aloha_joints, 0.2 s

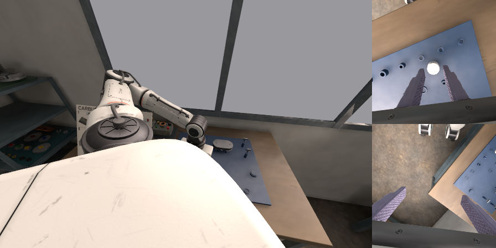R joints 132 5 -104 68 132 -97 61, 441 5 423, 0 0 -100, 0 100 0, 128. L joints 79 98 -106 137 70 -71 89, 245 376 62, -1 0 -100, -73 68 1, 42. Torso joints 384. Base. Head 70 38. Camera 100 81 585, 27 74 -61, 94 -34 0
[1.380, 1.705, -1.857, 2.391, 1.230, -1.239, 1.557, 0.33, 2.301, 0.082, -1.819, 1.194, 2.307, -1.694, 1.066, 1.00, 0.384, 0.000, 0.000, 0.000, 1.220, 0.662]

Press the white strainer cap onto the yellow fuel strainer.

[1.368, 1.692, -1.868, 2.378, 1.217, -1.220, 1.563, 0.33, 2.300, 0.081, -1.819, 1.193, 2.307, -1.694, 1.065, 1.00, 0.384, 0.000, 0.000, 0.000, 1.219, 0.662]
